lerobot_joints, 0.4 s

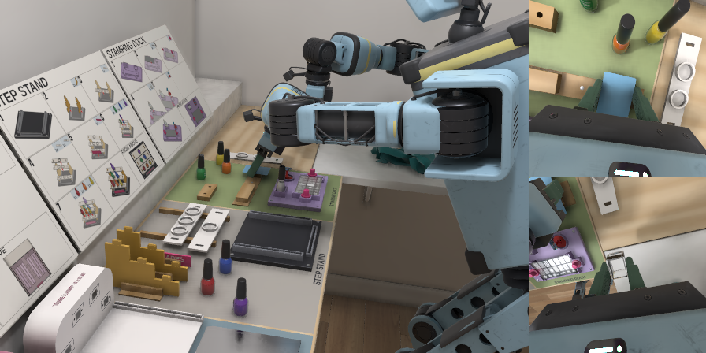R joints 110 37 -79 101 86 -97 45, 513 -171 122, -1 1 -100, 30 -95 -1, 29. L joints 108 2 -96 70 -123 80 -89, 613 -13 21, 41 12 -91, 30 -95 1, 53. Torso joints 393. Base. Camera -77 1273 622, 42 -82 -39, -88 -47 5
{"right_j1.pos": 110.1, "right_j2.pos": 37.2, "right_j3.pos": -78.5, "right_j4.pos": 100.8, "right_j5.pos": 85.7, "right_j6.pos": -97.5, "right_j7.pos": 45.4, "right_grip.pos": 26, "left_j1.pos": 107.5, "left_j2.pos": 2.1, "left_j3.pos": -95.6, "left_j4.pos": 70.5, "left_j5.pos": -123.3, "left_j6.pos": 80.2, "left_j7.pos": -88.7, "left_grip.pos": 48, "t1.pos": 393.0, "forward.pos": 0.0, "left.pos": 0.0, "turn_left.pos": 0.0}

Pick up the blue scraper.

{"right_j1.pos": 110.1, "right_j2.pos": 37.2, "right_j3.pos": -78.5, "right_j4.pos": 100.8, "right_j5.pos": 85.7, "right_j6.pos": -97.5, "right_j7.pos": 45.4, "right_grip.pos": 21, "left_j1.pos": 108.7, "left_j2.pos": 2.7, "left_j3.pos": -94.5, "left_j4.pos": 71.6, "left_j5.pos": -121.5, "left_j6.pos": 81.6, "left_j7.pos": -89.2, "left_grip.pos": 39, "t1.pos": 393.0, "forward.pos": -0.2, "left.pos": 0.2, "turn_left.pos": 0.0}
